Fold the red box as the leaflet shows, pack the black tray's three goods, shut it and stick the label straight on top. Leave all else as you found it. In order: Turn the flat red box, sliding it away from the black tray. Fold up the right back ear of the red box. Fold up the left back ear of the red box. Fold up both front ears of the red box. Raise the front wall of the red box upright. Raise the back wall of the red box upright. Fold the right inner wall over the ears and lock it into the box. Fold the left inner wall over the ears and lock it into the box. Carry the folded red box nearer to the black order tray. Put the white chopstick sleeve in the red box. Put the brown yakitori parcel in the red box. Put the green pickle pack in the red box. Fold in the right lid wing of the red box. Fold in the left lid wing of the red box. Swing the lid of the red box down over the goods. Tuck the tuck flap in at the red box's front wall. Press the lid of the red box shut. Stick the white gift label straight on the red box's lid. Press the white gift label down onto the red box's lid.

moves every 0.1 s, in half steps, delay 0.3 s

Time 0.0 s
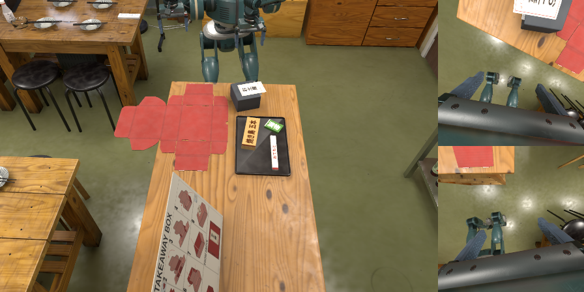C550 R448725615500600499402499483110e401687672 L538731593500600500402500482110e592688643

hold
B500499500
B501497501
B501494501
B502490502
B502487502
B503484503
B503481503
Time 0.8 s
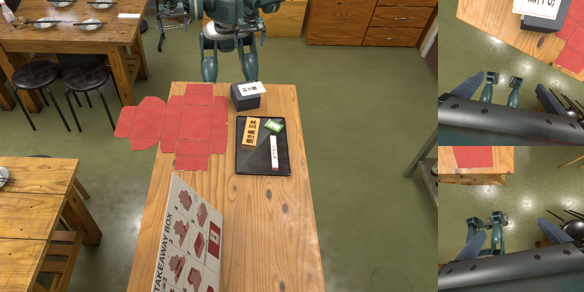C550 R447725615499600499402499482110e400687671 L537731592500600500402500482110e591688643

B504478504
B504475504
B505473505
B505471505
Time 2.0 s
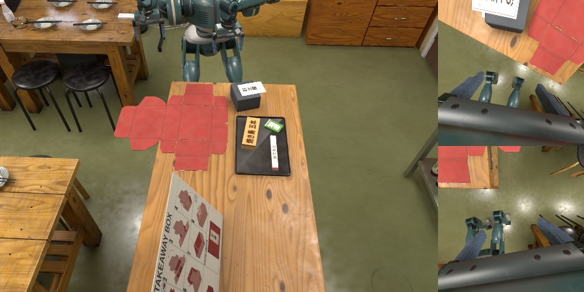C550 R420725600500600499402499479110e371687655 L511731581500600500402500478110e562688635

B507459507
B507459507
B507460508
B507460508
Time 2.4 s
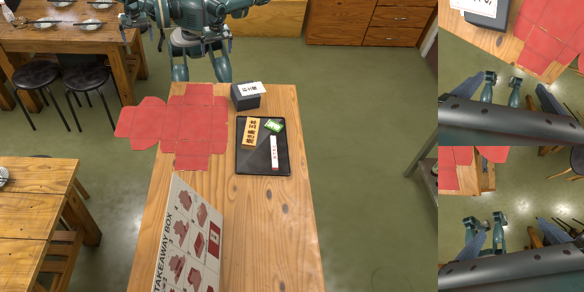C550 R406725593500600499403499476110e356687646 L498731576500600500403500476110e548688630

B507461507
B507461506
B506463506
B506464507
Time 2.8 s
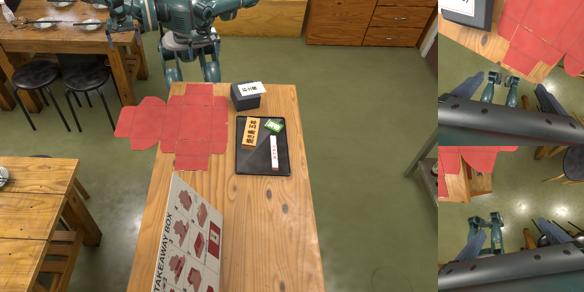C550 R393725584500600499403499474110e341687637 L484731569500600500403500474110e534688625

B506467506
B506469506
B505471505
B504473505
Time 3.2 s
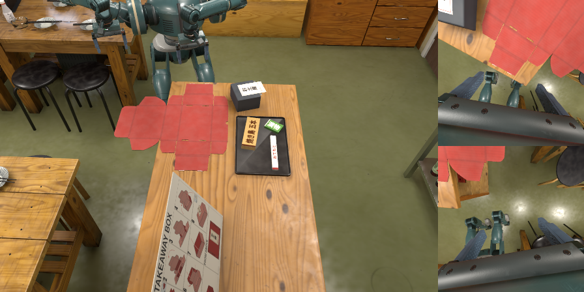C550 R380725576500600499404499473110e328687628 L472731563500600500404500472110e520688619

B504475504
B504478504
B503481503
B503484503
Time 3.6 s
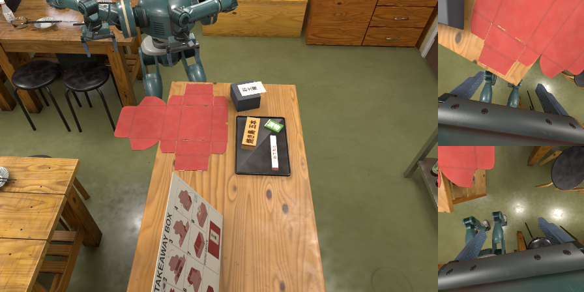C550 R370725570500600499404499471110e317687621 L462731558500600500404500471110e510688615

B502487502
B502491502
B501494501
hold
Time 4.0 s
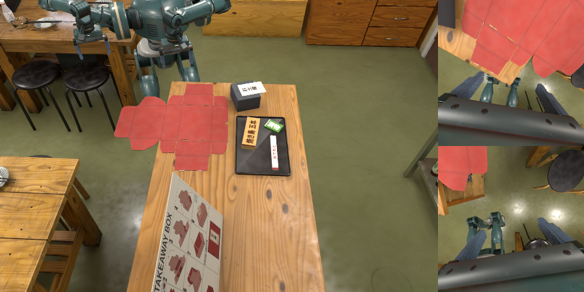C550 R364725566500600499405499470110e310687616 L456731555500600500405500470110e503688612

hold
hold
hold
hold
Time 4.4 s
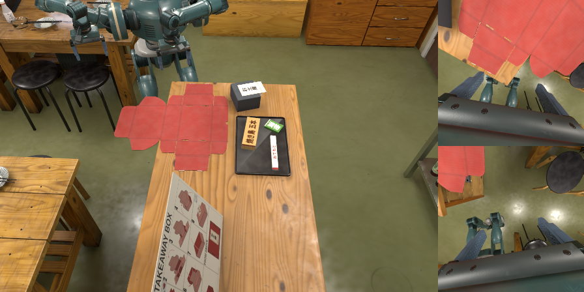C550 R361725564500600499405499470110e308687614 L454731553500600500405500470110e500688611

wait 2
R497500500500502497500
R493502499500504497500
R489504500500506494500e489512509
R486504500500506492500e485516513
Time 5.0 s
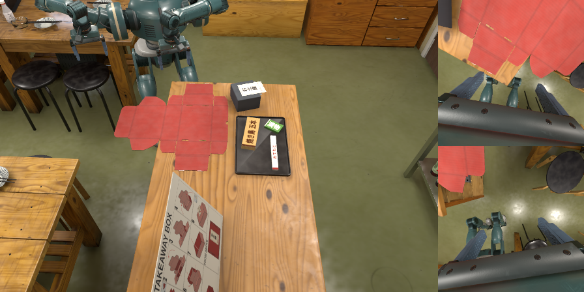C550 R361725564500600499405499470110e308687614 L454731554500600500405500470110e500688611

R483506501500508489500e481524515
R482510499501510487500e479530513
R482512499501512484500e476536513
R482514499502512483500e475540515
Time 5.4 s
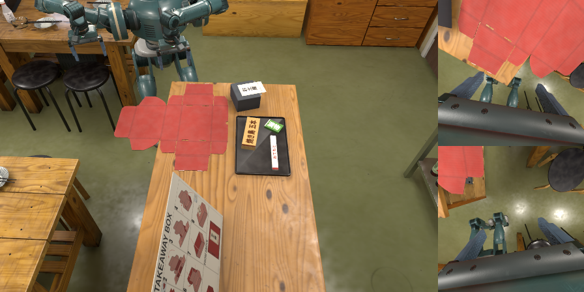C550 R359726564504600499404503473110e305690616 L454731554500600500405500470110e500688611

R484518499502512480500e475548512
R489522498504510479500e476556508
R496524496502508477500e479560502
R504528496503506476500e483562498
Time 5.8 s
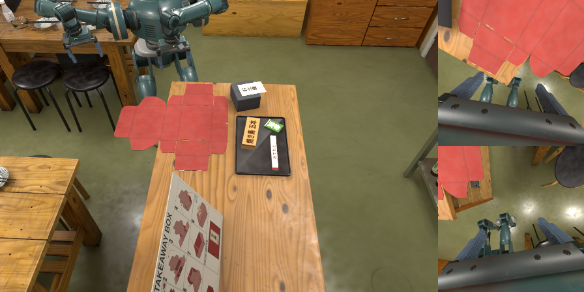C550 R355728564515599499403514481110e301697619 L454731554500600500405500470110e500688611

R515528495505504474500
R525528494508500474500
R535526492506496476500e499566469
R546526491506494476500e506566462
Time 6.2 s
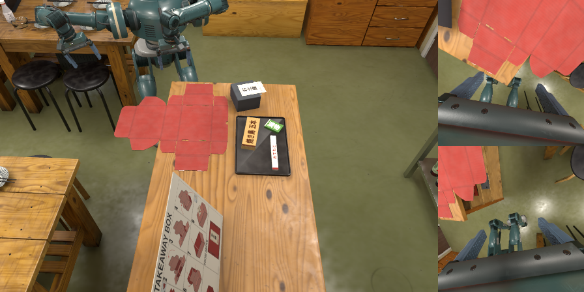C550 R354733563531595500406531488110e296710619 L454731554500600500405500470110e500688611

R559522493506490479500e513566452
R568516495507486481500e521554446 Le500496500
R576510495505484486500e528540438
R579506495504482490500e535530434
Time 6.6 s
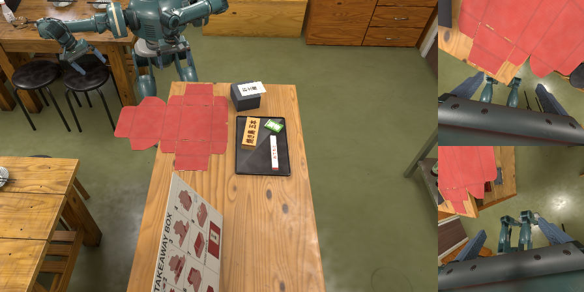C550 R361739562548587505413548488110e296724614 L454731554500600500405500470110e500688611

R579506495503482494500e540520434
R575506496503484500500e545510435
R569506496502486507500e542494441
R563510494499488513500e546482442
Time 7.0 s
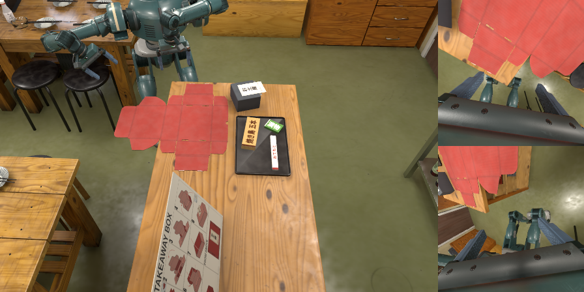C550 R376741560556581514421558481110e302733601 L454731554500600500405500470110e500688611

R556510490498490517500e544472448
R546510489496492521500e545464452
R539510487494496524500e544460459 Le500498500
R532508486492498526500e544454465
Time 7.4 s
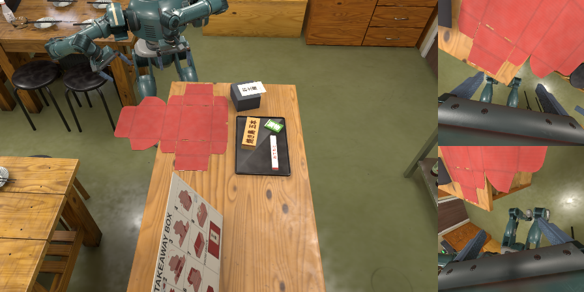C550 R391743559551583521421555473110e311733588 L454731554500600500405500470110e500688611

R525508485491500527500e540450472
R519504482489500526500e538450478
R514502483488502524500e535448483
R507500481487504523500e529452489
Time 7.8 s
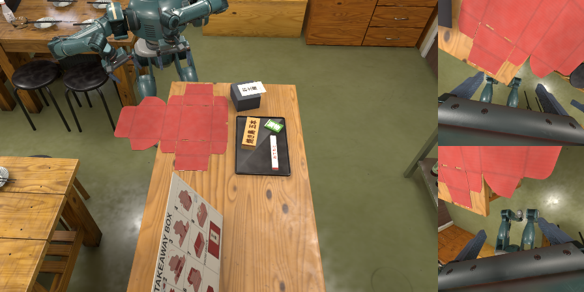C550 R400745557535591520414540468110e321725579 L454731554500600500405500470110e500688611

R504498481487504523500e525454494
R499496483486504520500e527458495
R497496483488504519500e521464498
R495494485491504516500e517470499
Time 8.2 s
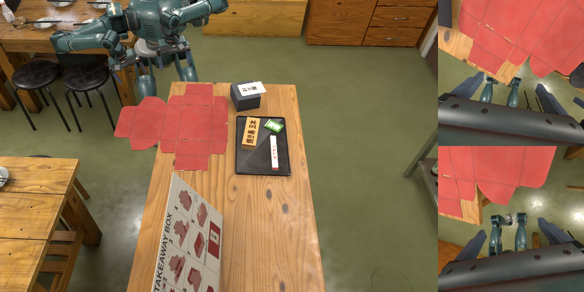C550 R403746553518598512408521467110e328714575 L454731554500600500405500470110e500688611

R497494489492504512500e513474501
R497496492493504507500e509480503
R497498494496502504500e503488503
R498498496497500503500
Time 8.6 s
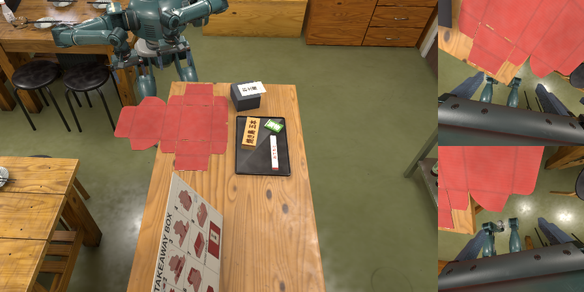C550 R403745550504600504405505469110e333706575 L454731554500600500405500470110e500688611

hold
hold
R524506503500500500460 L517514461490498502460
R547514506500500500460 L536528424479498502460
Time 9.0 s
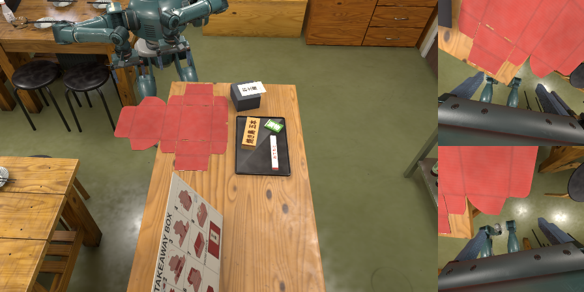C550 R402744548500600500405500470110e334703575 L454731554500600500405500470110e500688611

R558518505501500501460 L545536405475498504460
R558518505500500500460 L545534405472498504460
R558516505500500500460 L542532405472498504460
R557516504500500500460 L544532407473496502460
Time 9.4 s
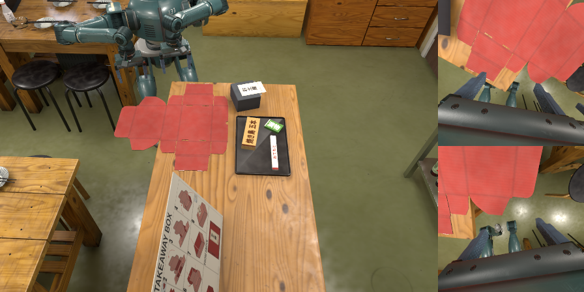C550 R407745549500600500405500470097e337703573 L457733546499600493405497469097e501690610

R557516504500500500460e546494489 L542534405473496502460
R555518505500500497460 L542534405472498504460
R554522507499500499460 L542532405472498504460
R553528505500500500464 L544532407472498504464
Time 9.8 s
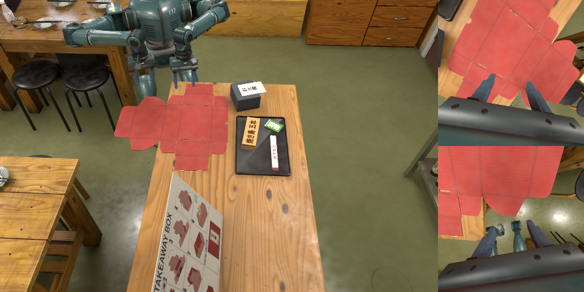C550 R419749550499600500405499470061e348703569 L467740527497597475406489468061e502697607

R541538503 L541538410475498504500
R528548502 L539550418476498502500
R514556502 L524570443483498501500
R504554501 L512582470490498502500
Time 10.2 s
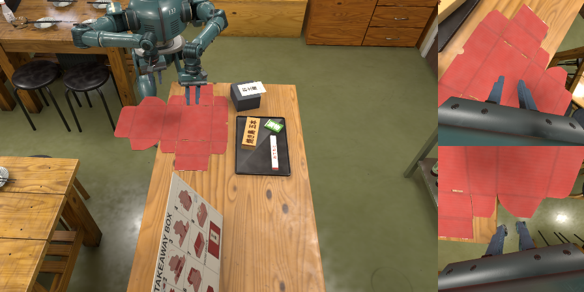C550 R430753551500600500405500470025e358703567 L475747507495590457407481470025e499706603

R499534501 L504558490
hold
L500500500
hold
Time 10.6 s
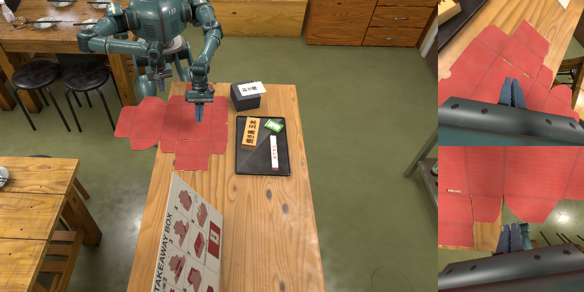C550 R435764551500600500405500470003e361708565 L481761495495584447407476471003e495718599

hold
hold
R501524501 L501524499
R501546501 L501548496
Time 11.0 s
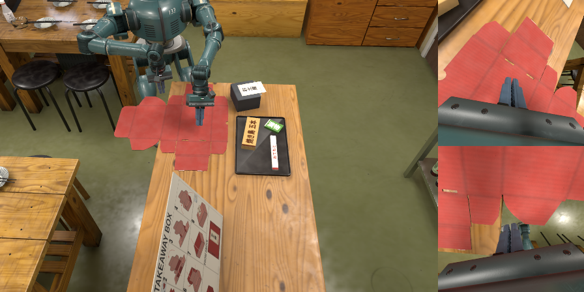C550 R434766551500600500405500470003e361709565 L481764495495584446408475471003e496719599

R500550500e501518496 L501552496
R500534500e503512497 L500536500
R500518500e501506499 L499516501
L499512501
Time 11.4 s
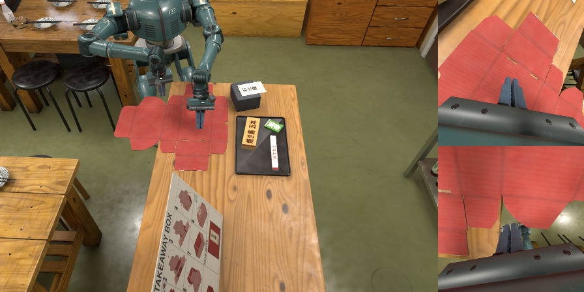C550 R434772551500600500405500470003e361711564 L482770494495584446408475471003e495722599

hold
hold
R496502496 L497512503
R489504495 L495514509
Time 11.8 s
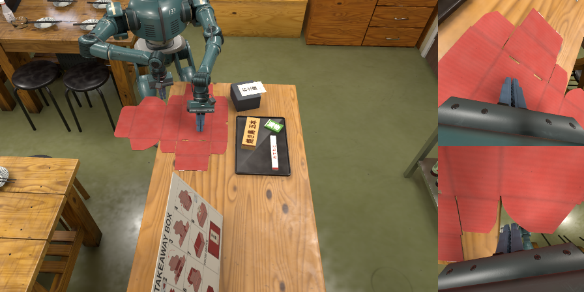C550 R434775551500600500405500470003e361713564 L482772494495584445407476471003e496723599

R471508490 L488514519507502501500
R454512484 L481514529510502501500
R441514478 L476516535511502502500
R436514475 L474518539513502504500
R433508475 L472518542513504504500
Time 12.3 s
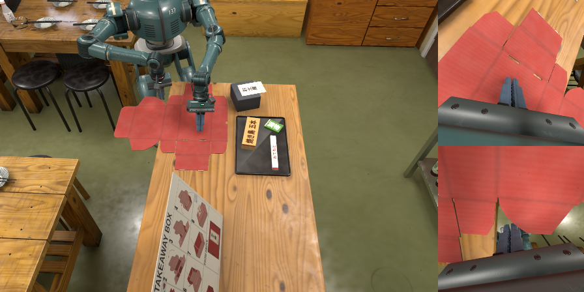C550 R432776550500600500405500470003e359713564 L481772496495584446407476471003e498722599

R433504475 L473518543513504504500e519484507
R434502471e447498519 L473518543514504505500
R434500465 L475518547516502504500
R432500458 L469518559520504505500
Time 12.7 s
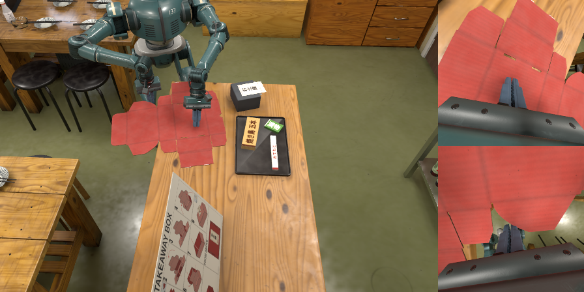C550 R419778546500600500405500470003e347715566 L477772502493586450407476471003e503719601

R430502448 L464520573523506505500
R436502437 L461520582524506506500
R444500431 L463520583524504506500
R464500433 L467520579523504505500
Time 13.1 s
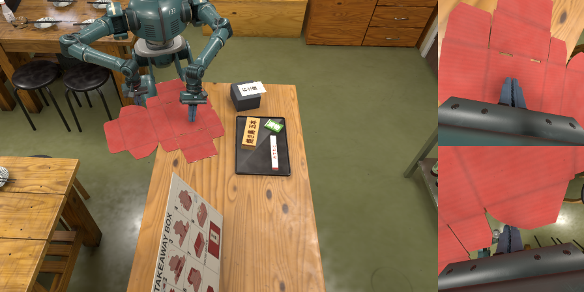C550 R405778539500600500405500470003e337716570 L471772511489590458407475471002e506715603

R483498443 L472520570519504504500
R497498445 L474518569514504502500
R501498449 L475518562511502502500
R506498464 L482518543
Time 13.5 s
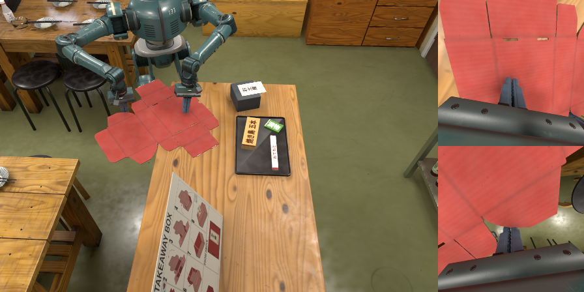C550 R392779527500600501404500471004e333718572 L463772525484594470407475471002e511712605

L492518523
hold
hold
hold
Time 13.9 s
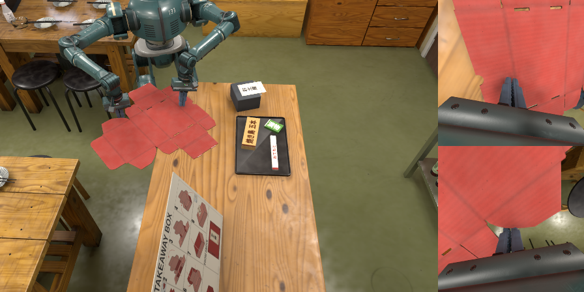C550 R390779519499600501404500471004e337718570 L459772535482595474408475471003e515710608

R496492513497498497500
R480484533497502494509
R469472548495520485500e426490543
R475462547492540473519
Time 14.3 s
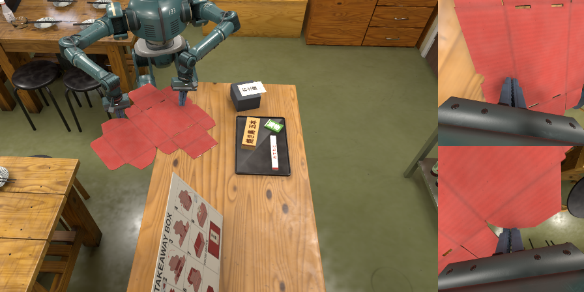C550 R390779519499600501404499471004e337718570 L458773536482595474408475471003e515710608

R484458540490556464500
R495462531490560461513
R515474522490562461500
R532488516490562461512
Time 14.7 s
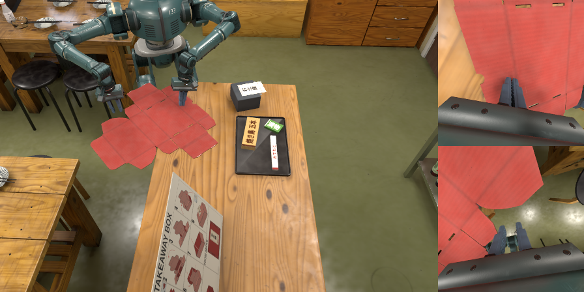C550 R384772528512599494401512489024e323717578 L458773536482595475408475471003e515710608

R541502511489562459500
R544506509489564459512
R544506509489564459500
R541504509490560461500
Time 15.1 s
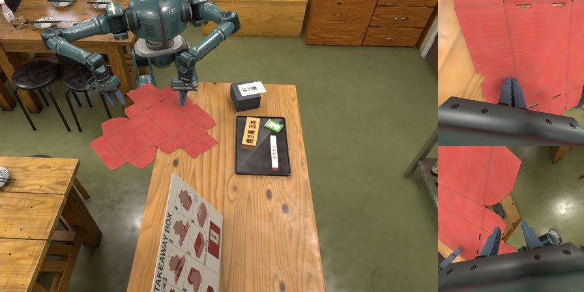C550 R388767532534591476413540530045e310720589 L458773536482595475408475471003e515710608

R527504506494536475500
R510502501498514490500
R501500499
hold
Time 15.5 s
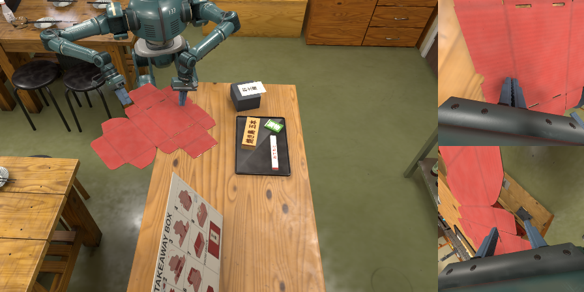C550 R396768534542577453447563556056e306724594 L458773536482595475408475471003e515710608

hold
R510516487e508494488
R520532475e523492472
R525538471e529498467
R522534471 L500514506
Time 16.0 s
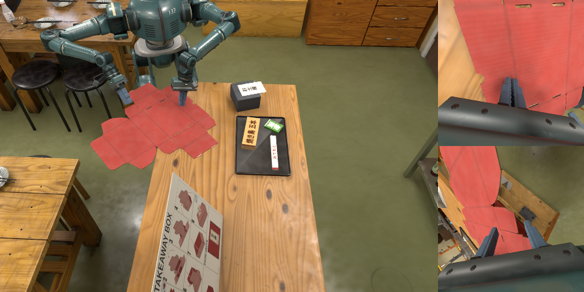C550 R397768534542576451450564558056e306724594 L458773536482595475408475471003e515710608

R520524475
R516512480501500501496
R510496490506500505500
R501486496512500511493
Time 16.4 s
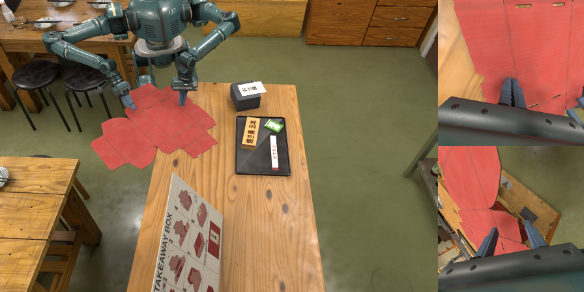C550 R401775529542577451450564558056e311724588 L458773536482595475408475471003e515710608

R500478497517500516493
R501476496522500518493
R504476496523500519492
R504476496523500522493
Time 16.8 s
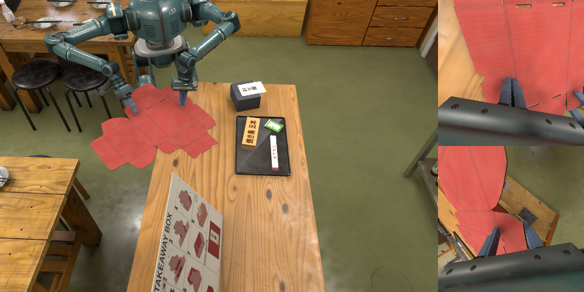C550 R403775526539580455447560560048e315722584 L458773536482595475408475471003e515710608

R507478493525500523492
R508480488523500522500
R510484487523500522493
R511486486523500519500
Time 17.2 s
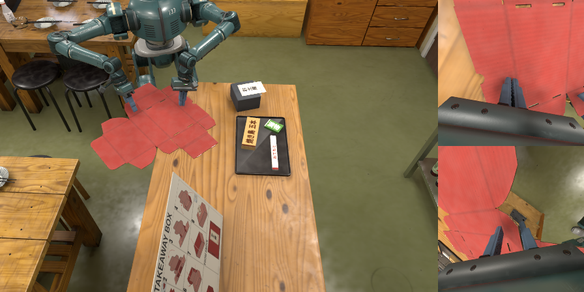C550 R404770526527591469440541569034e323717578 L458773536482595475408475471003e515710608

R512490487522500518493
R511492488519500518500
R510496490517500516494
R507498493515500514500
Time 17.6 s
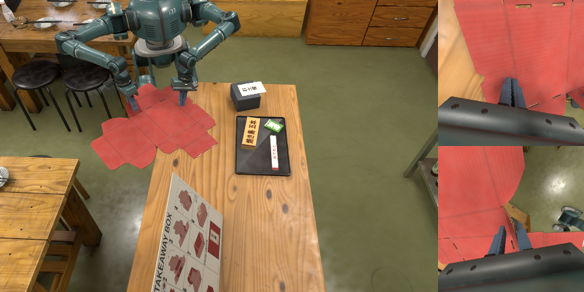C550 R406767524513598485436519574022e335713571 L458773536482595475408475471003e515710608

R504500496509500508500
hold
hold
hold
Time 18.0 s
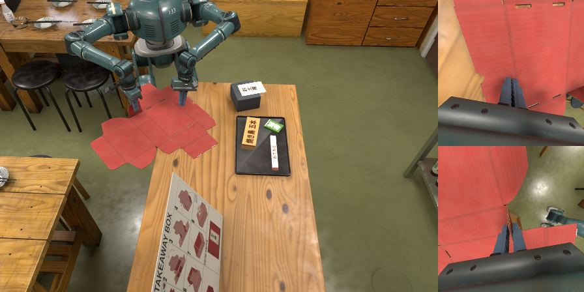C550 R408765522502600499434502575009e347711567 L458773536482595475408475471003e515710608

R499500499500500500497
hold
R501502499500500500497
R501502499500500500497
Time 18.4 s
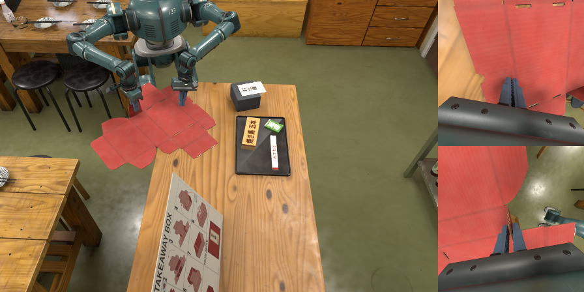C550 R408765522500600500434500575009e348711567 L458773536482595475408475471003e515710608

hold
hold
hold
hold
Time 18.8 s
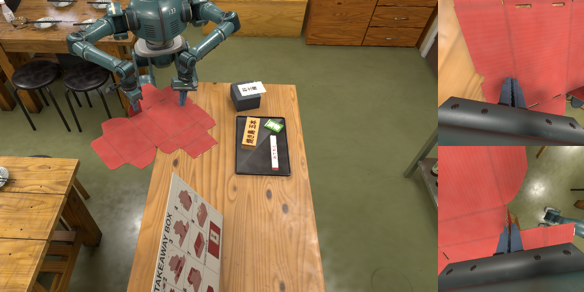C550 R408765522500600500434500575002e348711567 L458773536482595475408475471003e515710608

R503498500495500506500
R506494500489500512500
R506492500486500515500 L500504503
R504494501488500513500 L499492501
R501498501492500509500 L500472500
R501498501496498504500 L501454501
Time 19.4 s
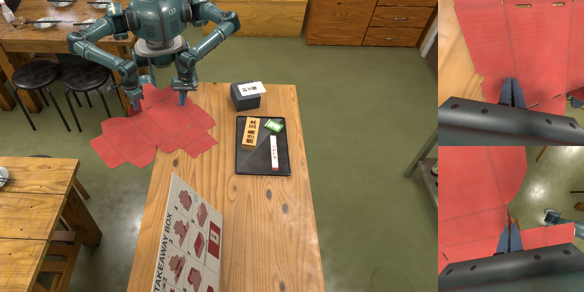C550 R408765522496600497434500575002e349710567 L458773536482595475408475471003e515710608

R501500499499488501500 L510450507501500499500
R501502496500478500500e499494501 L517454511503498497500
R501502496500472500500 L526458516503498497500
R504500496500470503500 L529460519503498497500
